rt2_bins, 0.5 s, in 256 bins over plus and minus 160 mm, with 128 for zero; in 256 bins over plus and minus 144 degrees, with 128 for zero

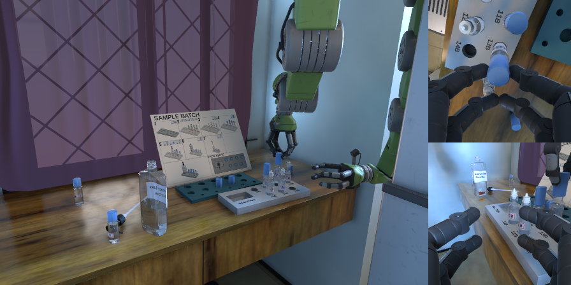R 296 -124 850, 34 94 0, 94 -34 0, 42, tips 18 -29 147, 18 29 147, -18 29 146, -18 -29 147. L 445 -79 895, 0 0 -100, 94 34 0, 19, tips 18 16 146, 18 -19 146, -18 -7 143, -18 6 143. Base. Camera -347 646 1206, 85 -47 -25, -48 -88 1

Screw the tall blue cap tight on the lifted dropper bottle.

0 128 128 128 128 128 128 171 128 128 128 128 128 128 128 128 128 128 128 128 70 118 186 128 128 129 245 128 132 129 128 123 130 128 123 130 128 133 130 128 128 128
